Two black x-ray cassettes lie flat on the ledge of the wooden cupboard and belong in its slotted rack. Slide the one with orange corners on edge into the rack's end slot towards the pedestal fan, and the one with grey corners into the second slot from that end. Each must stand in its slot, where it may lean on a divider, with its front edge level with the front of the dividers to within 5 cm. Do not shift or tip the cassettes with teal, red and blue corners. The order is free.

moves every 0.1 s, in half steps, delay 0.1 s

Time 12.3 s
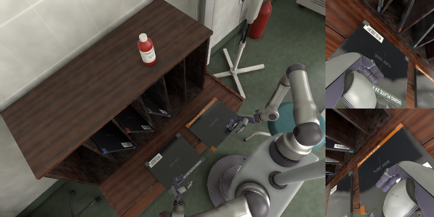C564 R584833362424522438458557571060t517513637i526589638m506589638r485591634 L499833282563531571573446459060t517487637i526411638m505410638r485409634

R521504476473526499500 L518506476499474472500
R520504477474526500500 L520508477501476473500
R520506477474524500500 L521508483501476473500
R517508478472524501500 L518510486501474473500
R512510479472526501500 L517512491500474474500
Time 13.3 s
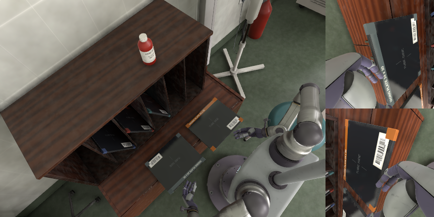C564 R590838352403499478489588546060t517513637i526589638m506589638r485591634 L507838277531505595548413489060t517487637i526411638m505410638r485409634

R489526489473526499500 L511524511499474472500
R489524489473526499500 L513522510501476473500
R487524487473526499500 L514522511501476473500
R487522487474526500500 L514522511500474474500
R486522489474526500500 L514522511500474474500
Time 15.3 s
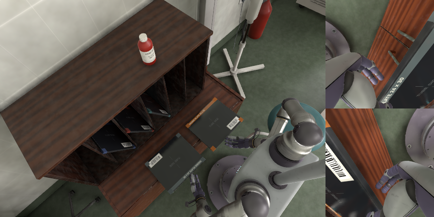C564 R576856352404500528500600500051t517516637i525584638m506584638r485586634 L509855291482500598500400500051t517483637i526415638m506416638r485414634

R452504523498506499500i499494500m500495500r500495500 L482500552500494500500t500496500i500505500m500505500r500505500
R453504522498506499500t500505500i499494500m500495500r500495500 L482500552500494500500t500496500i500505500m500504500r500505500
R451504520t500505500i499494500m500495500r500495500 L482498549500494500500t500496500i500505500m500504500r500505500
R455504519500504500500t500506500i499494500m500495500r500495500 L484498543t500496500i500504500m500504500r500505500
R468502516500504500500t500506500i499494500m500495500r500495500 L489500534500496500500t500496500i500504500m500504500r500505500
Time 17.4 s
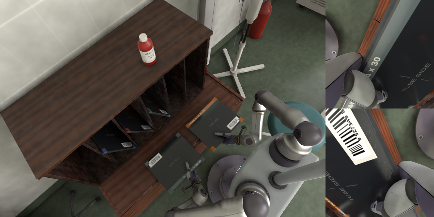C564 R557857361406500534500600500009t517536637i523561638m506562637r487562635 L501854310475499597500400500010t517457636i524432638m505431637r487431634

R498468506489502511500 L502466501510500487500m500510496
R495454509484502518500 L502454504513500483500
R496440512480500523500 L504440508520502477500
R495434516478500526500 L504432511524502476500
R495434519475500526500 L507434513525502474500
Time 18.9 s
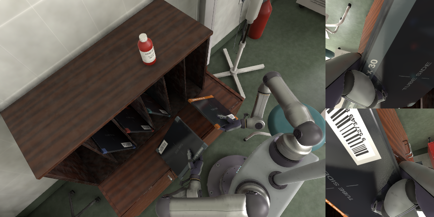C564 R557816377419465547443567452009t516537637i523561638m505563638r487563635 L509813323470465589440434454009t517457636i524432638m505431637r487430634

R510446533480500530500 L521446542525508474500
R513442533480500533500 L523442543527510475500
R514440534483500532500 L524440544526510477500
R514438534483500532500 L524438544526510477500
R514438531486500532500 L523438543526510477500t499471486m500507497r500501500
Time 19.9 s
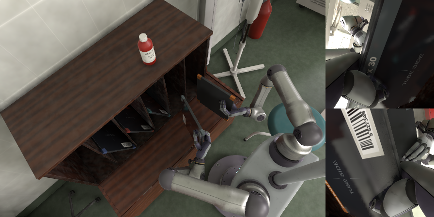C564 R565788394443448563422513439008t521537637i523563639m506560637r488557632 L520785344463448577414487451009t521457636i524431638m506433637r487435632

R500494503
L500496500504500501500
Rt494533486i498477490m500495498r500496498
hold
R492498507 L505498506t494471486r500503499
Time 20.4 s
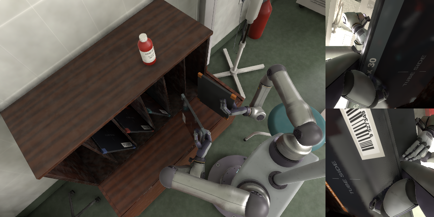C564 R565786395444446563421511439008t521537637i523563639m506561637r488557632 L521784345463448577414490451009t520457636i524431638m506433637r487434633

R485498516504502501500 L511502516504498505500
R475498526506504499500t493533485 L516504528502496507500
R465500536506504499500 L518506539501496506500
R452502549505506496500 L511508554501494506500
R445504558505506496500t492533485 L506508568501492506500
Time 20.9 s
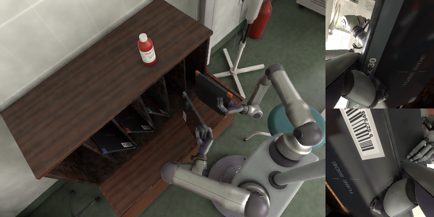C564 R560787400445446563420513441008t520537637i523563639m506561637r488557632 L524785350462448576415487449009t520457636i524431638m506433637r487435632

R441506563506506495500 L496506578502492504500t493471485
R440506565506504495500 L482504582502492504500
R440508565504502495500 L471502586502490504500
R442510562502502494500t491533485m500496498r500495498 L466500587502490504500
R445512558501500493500 L462502585500492503500t492471486i499520493
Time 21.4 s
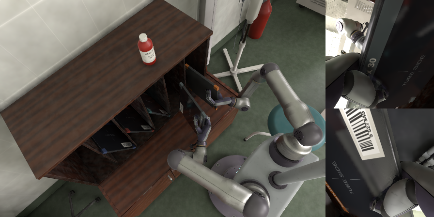C564 R544790417444448564419519445008t520537637i523563639m505561637r488557632 L521788371458447574420484443009t520457636i524431638m506433637r487435632

R449510556499498494500 L459504582499492502500
R451510553499496494500 L460506578496490502500
R454510550499496492500t490533485r501494497 L461508573496490502500
R456510550499498492500 L461510571496492502500
R460510545498498493500 L460512565494492501500
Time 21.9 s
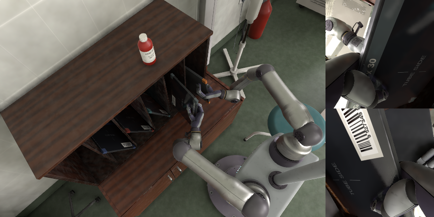C564 R530793431439453564422523442009t518537637i523562639m505561637r488557632 L511790393452450572425481437009t519457636i524431638m506433637r487435632

R464510543498498493500 L461512561494492501500t491471486m500506498r501504499
R465508541497498490500 L462512556492494501500
R467508540497498490500 L461510551492496501500
R468508538496498492500 L462510546493496499500
R468508538496498492500 L463512542491496498500
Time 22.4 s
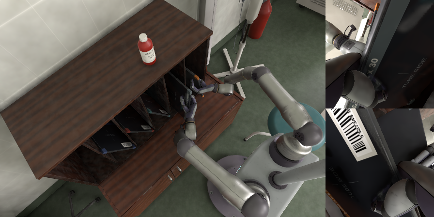C564 R520796443435458563425527440009t517537637i523562639m505561637r488559632 L501794409448455573428477434009t517458636i524432638m506432637r487434633

R471504538498498493500t492532486m500496499r501492496 L464508540491498498500
R475506529498498493500 L465506539491498498500
R480504525498498493500 L468506538491498498500
R487502517 L467504536491500498500
R491500511497500498500i498479491r501492496 L470506535493500499500t495471486i499518493r501507497
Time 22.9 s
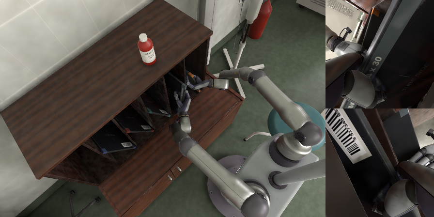C564 R512798451431462561428531438009t515536637i523562639m505562638r487560632 L492796420446460574430473435009t516458636i524432638m505432637r487433633

R494498505 L472504529494498498500
L480504523494498498500
L483500515
L487504510
L494504505497500498500
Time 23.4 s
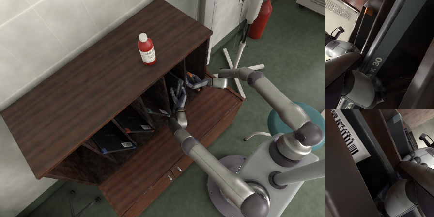C564 R511798452431463562428531437009t515536637i523561639m505562638r487560632 L486797427447463576430469436009t514457636i524432638m506431638r487431633

Rt495533486 Lt498472486r501508497
hold
L497498500
hold
R502500501497500498500t497525491i499484494m500497499r501494497 L500500500t499478491i499513495m500505498r501505498
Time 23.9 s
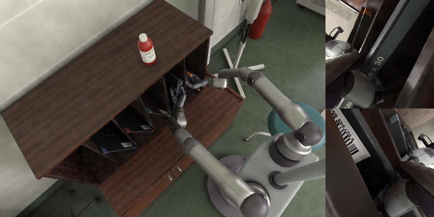C564 R511798452430463562428531437009t515536637i523561639m505562638r487560632 L485798428447464577429469436009t514458636i524433638m506431638r487432633

Rt498509497i500495498m500499499r500498499 Lt499492498i500505499m500502500r500502499
Rt500499500i500501500m500501500r500501500 L500500500t500501500i500499500m500499500r500499500
Rt500499500i500501500m500501500r500501500 Li500499500m500499500r500499500
Rt499498500i500501500m500502500r500502500 Lt499501500i500498500m500498500r500498500
Rt499498500i500502500m500502500r500502500 Lt500502500i500498500m500498500r500498500
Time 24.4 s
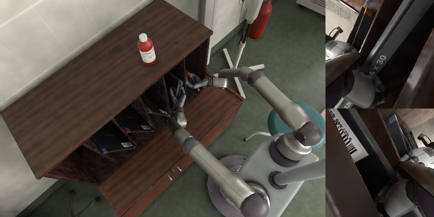C564 R511798453430464562429531437013t515534637i523564639m506563638r487562632 L485798428446464577429469436013t514460636i524431638m505430638r486430633

Rt500496500i501507500m500506500r499506500 Lt500508500i500495500m500495500r500495500
Rt501492499i501514499m500509499r499510501 Lt501515500i501489499m500489499r499492500
R500502500t501489499i502519498m500512499r498517501 Lt502515500i501486499m500487499r499490500
Rt501492499i501510498m500514499r499514500 Li501492499r499488500
Rt501496500i500502499m500513499r499513500 Li500500501m500499500r499494500
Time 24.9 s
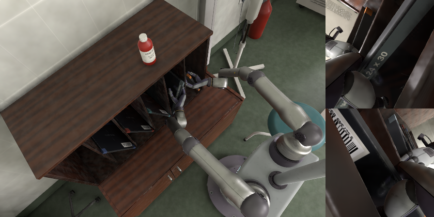C564 R511798453430465562429531437034t516526637i525578638m506575637r486575633 L485798428446465576429469436038t515473637i525419638m506418638r486420633

Ri500498500m500507500r500503500 Li500504500m500503500
Rm500500501r500498500
R503500492t500501500m500498501 L505502494i500503500m500503500
R511500486m500497501r500497500 L513502487m500503500r500500501
R520502477m500497500 L520502477m500503500
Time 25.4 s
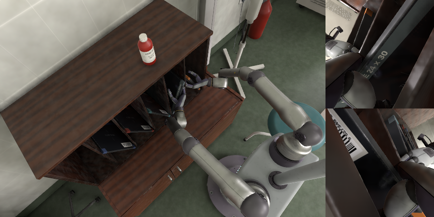C564 R512798452430465562429531437043t516522637i525581638m505583638r485582633 L485798428446465577429469436043t516477636i525418638m505417638r485415633

R529504469 L529502469i500502500m500503500
R536502460 L536502460i500502500r500502500
R543502455 L542504452r500503500
R548500451r500498500 L544502446i500500499r500504499
R554500450 L544500443i500499500
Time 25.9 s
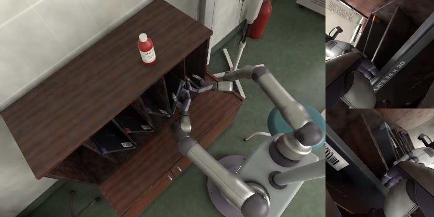C564 R520799443430465563428531437042t516523637i525581638m506581638r485582634 L494799418446465577429469436041t516477636i525421638m505419638r485416634

R559496450r500499500 L543496437r500502500
R564494451r500501500 L543494432
R570492453 L542492426
R572490452 L542490423
R566488457 L537490433m500499500
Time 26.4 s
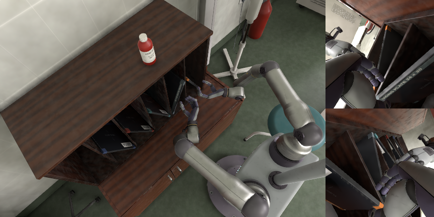C564 R537798429430465563428531438041t516523637i525581638m506581638r486581634 L505798400446465576430469436041t516477636i525420638m505420638r486419634

R555490464 L530492442
R538494477 L522494459
R522498484 L514496475
R511498493 L507498488
hold
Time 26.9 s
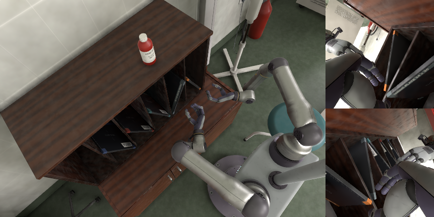C564 R550796421430465563428531437041t516523637i525581638m506581638r486581634 L513796386446465576430470436041t516477636i525420638m505419638r486419634

R500500500
hold
hold
hold
hold
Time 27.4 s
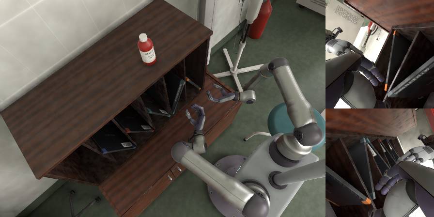C564 R550796421430465562428531437041t516523637i525581638m506581638r486581634 L513796386446465576430470436041t516477636i525420638m505419638r486419634

hold
hold
hold
hold
hold
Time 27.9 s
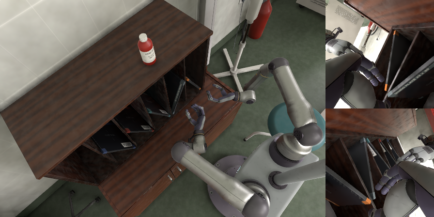C564 R550796421430465562428531437041t516523637i525581638m505581638r486581634 L513796386446465576430470436041t516477636i525420638m506419638r486419634

done
